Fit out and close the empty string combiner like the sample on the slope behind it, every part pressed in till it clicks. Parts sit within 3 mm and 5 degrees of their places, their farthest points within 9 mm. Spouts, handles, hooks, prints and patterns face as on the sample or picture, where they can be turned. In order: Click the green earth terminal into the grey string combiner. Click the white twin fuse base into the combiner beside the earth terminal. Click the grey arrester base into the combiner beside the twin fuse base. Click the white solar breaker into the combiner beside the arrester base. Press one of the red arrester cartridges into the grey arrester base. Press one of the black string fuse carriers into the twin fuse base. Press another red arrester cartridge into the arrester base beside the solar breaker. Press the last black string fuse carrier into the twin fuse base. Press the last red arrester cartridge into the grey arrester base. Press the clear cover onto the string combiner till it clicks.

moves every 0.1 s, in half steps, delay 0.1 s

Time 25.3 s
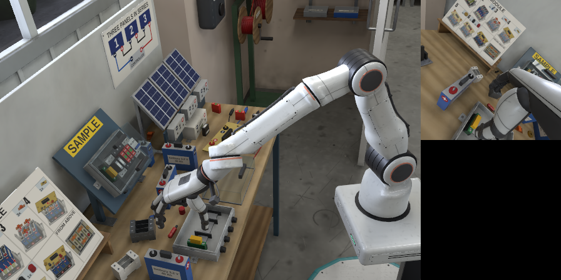C536 R457742481496600503401495514113t521500677i533633678m509636678r486557594l470556584e585634501

R442504484506464509500t500514501i500496501m500494500r500500497l500500498
R440504485506464509500t500499500i501500500m500500499r500500499l500499500
R445504485504466505500t500496500i500499500m500499500r500500501
R447504486505468502500t500493499
R445504485507466502500r500500501
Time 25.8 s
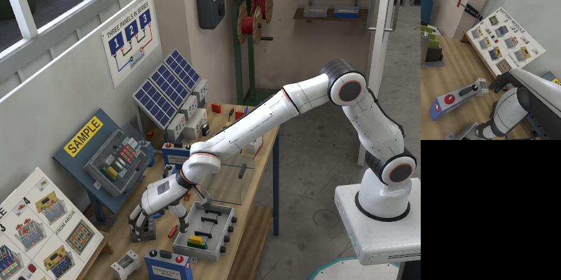C536 R439744476490599507403492477108t521502677i533632678m509632678r486557594l469555584e571642501

R444506483507464502500
R441504482506464500500
R441504482506464500500
R441504482506464500500
R441506482506464498500
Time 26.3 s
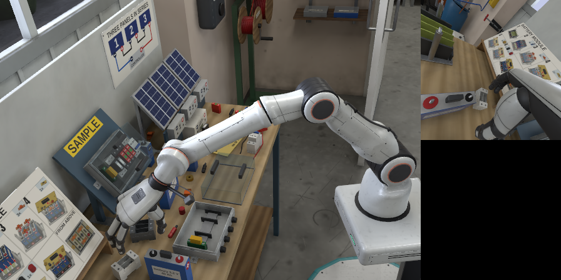C536 R424746472489599511414496448109t521501677i533632678m509632678r486557594l469555584e558652500

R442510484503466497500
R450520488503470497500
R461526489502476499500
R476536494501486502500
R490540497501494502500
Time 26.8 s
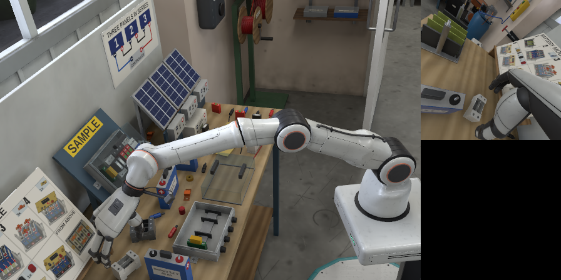C536 R410752468488599513432501426109t521501677i533632678m509632678r486557594l469555584e539677500

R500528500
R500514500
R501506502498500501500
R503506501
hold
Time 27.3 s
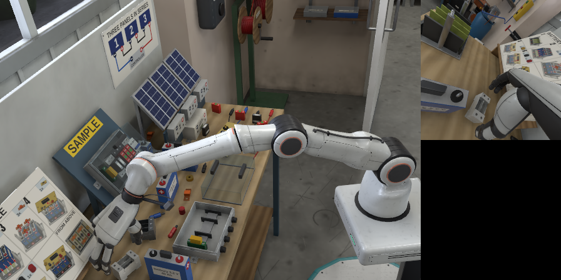C536 R410757468488599512433501426109t521501677i533632678m509632678r486557594l469555584e538679500

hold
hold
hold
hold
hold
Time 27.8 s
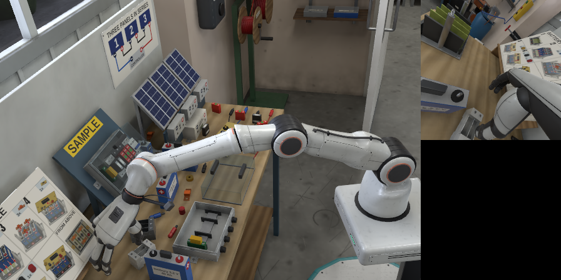C536 R410757468488599512433501426109t521501677i533632678m509632678r486557594l469555584e538679500

hold
R513490512
R526484522
R539484532
R544490536502502499500
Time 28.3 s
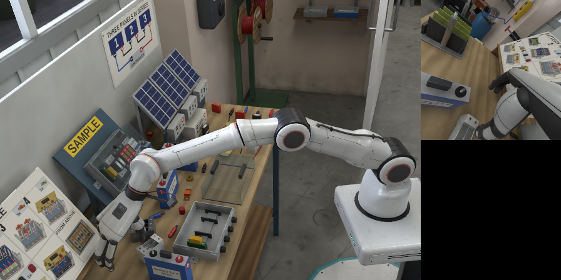C536 R414755471488599512433501426109t521501677i533632678m509632678r486557594l469555584e542671502

R540498536
R533502528
R519508516
R506508504
R503510501
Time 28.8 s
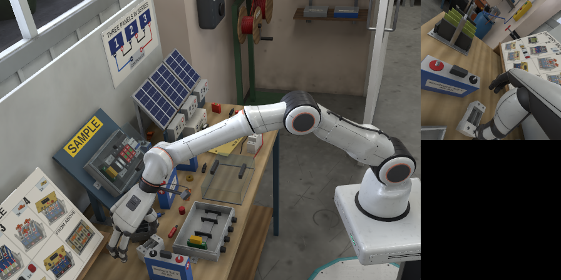C536 R421757477488598513432501426109t521501677i533632678m509631678r486557594l469555584e547664504

R503506501
hold
hold
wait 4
R513488512
R526480522
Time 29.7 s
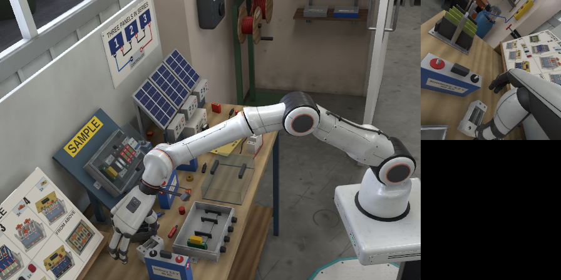C536 R422757478489598513432502426109t521501677i533632678m509631678r486557594l469555584e548663504

R533484530498502501500
R534498527
R522508517
R507508506
R500508500
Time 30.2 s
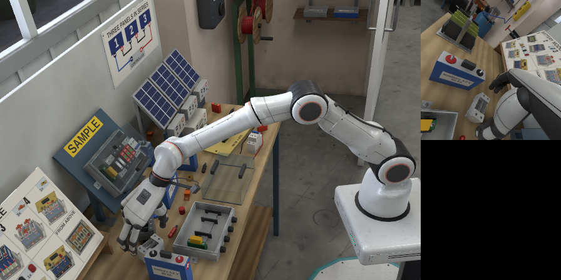C536 R428757483488599512432501427109t521501677i533632678m509631678r486557594l469555584e552657507

R502506499
hold
R503498501
hold
hold
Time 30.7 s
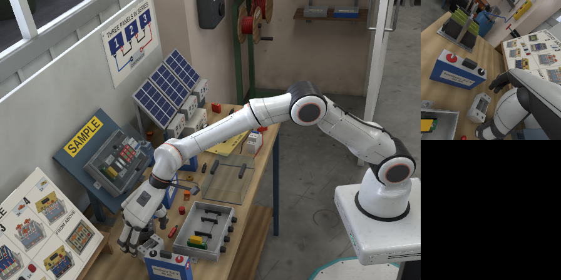C536 R428758483488599513432501427109t521501677i533632678m509631678r486557594l469555584e552658507

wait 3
R503506501t500505500i500497500m500495500
R503516501
R503524501t500505500i500496500m500495500
R503524501501498502500t500505500i500496500m500495500
R503522501t500505500m500495500
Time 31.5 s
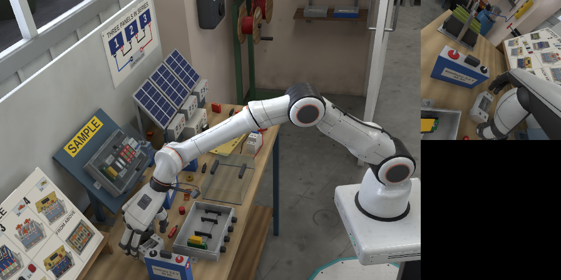C536 R428763483488598513432501427098t522507677i533627678m509625678r486557594l469555584e551659507

R501518502500500500500t500505500i500496500m500495500
R501514502t500505500i500496500m500495500
R503508501t500505500i500496500m500495500
R503502501t500504500i500496500m500495500
Rt500504500i500496500m500495500
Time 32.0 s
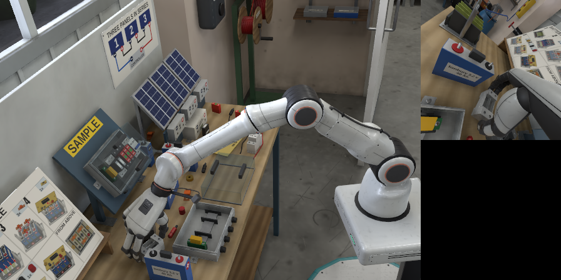C536 R428766483488598513432502427083t522514677i533621678m508617678r486557594l469555584e550660507

Rt500504500i500496500m500495500
Rt500504500i500496500m500495500
Rt500499500i500496500m501500500
Ri501496500
Ri501495500
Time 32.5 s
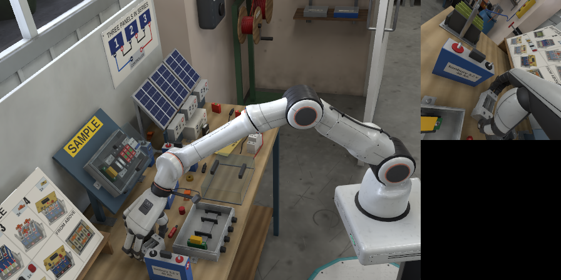C536 R428766483488598513432501427078t522515677i533615678m509615678r486557594l469555584e550660507

Ri500495500
R503494501t500514499i499495499m499493498r500500499l501501500
R503478501t502537495i498485498m499483496r500500496l501501497
R505458502500502500500t504557486i498475495m499474493l501501496
R517440504501512502500t505559483i498471494m499472492r500500496
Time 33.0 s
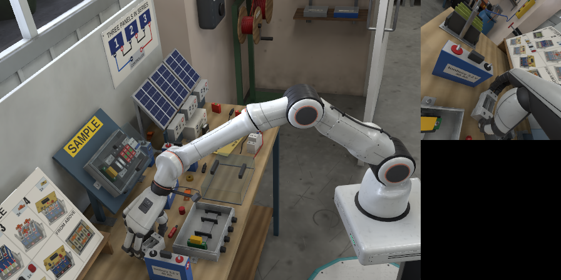C536 R428762483488598513432501427073t522518677i533613678m509613677r486557591l470556582e551659507

R532438505499524503500t505560482i498468494m499469491r500500496l501501496
R541450505499530503500r500500496
R543468506501534502500r500501496l501501497
R543480506501534502500r500501496l500501497
R544482508499534503500
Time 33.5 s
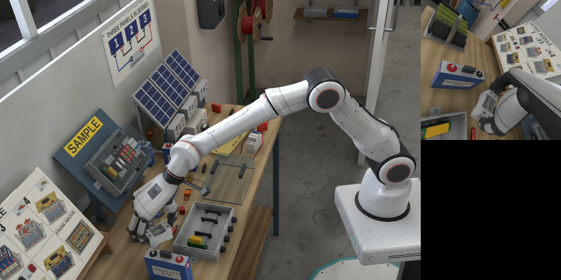C536 R438751485490598515414499449072t522519677i534613678m509613677r486557585l470558576e565645505

R542484507499532503500i497468493r499501496l500501497
R539484506500530504500
R537484507500528504500r499501497l500501498
R539484506499528503500
R539484506499530503500r500502498l500501499
